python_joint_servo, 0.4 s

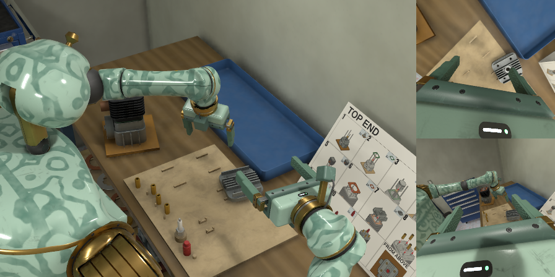R joints 25 51 5 122 -77 73 -57, 423 -200 389, 24 97 -7, 97 -24 -9, 110. L joints 78 28 -70 84 96 -117 -63, 591 177 150, 22 12 -97, 45 -89 0, 110. Torso joints 311. Base. Camera -153 -722 1109, 49 60 -64, 77 -64 -1
right.servo_j([0.443, 0.889, 0.093, 2.131, -1.335, 1.273, -0.989])
right.gripper.move(0.110)
left.servo_j([1.369, 0.484, -1.230, 1.469, 1.679, -2.037, -1.108])
left.gripper.move(0.110)
torso.move(0.311)
base.move(0.000, 0.000, 0.000)

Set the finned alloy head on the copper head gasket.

left.servo_j([1.223, 0.332, -1.189, 1.325, 1.361, -1.636, -2.008])
